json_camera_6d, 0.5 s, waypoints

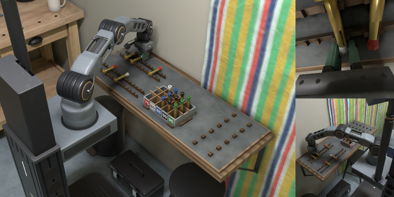R -23 -229 2101, -1 77 64, -66 -49 57, 18. Base. Camera 1216, 1 -76 -65
{"arm": {"position": [-0.023, -0.229, 2.101], "rotation": [-0.753, 0.413, -0.512, -0.658, -0.489, 0.573], "gripper": 0.018}, "base": [0.000, 0.000, 0.000]}

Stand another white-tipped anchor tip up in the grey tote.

{"arm": {"position": [-0.026, -0.240, 2.087], "rotation": [-0.754, 0.417, -0.507, -0.656, -0.490, 0.573], "gripper": 0.014}, "base": [0.000, 0.000, -0.001]}
